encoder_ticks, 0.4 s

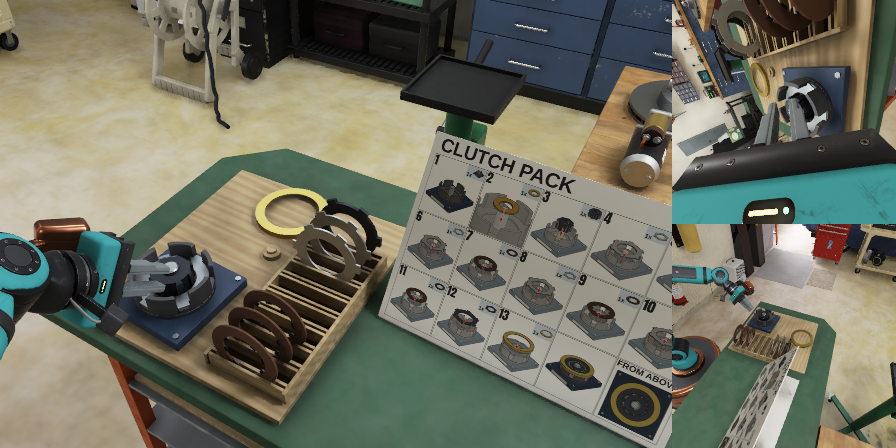R joints -38 -17 116 -46 47 -32, 565 250 1038, 79 -4 -62, -62 -7 -78, 15. Base. Camera 239 -284 1629, 62 44 -65, 57 -82 -1
1611,1855,3372,1528,2583,1680,15,0,0,2048

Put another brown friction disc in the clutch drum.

1727,1918,3241,1801,2767,1370,15,0,0,2048
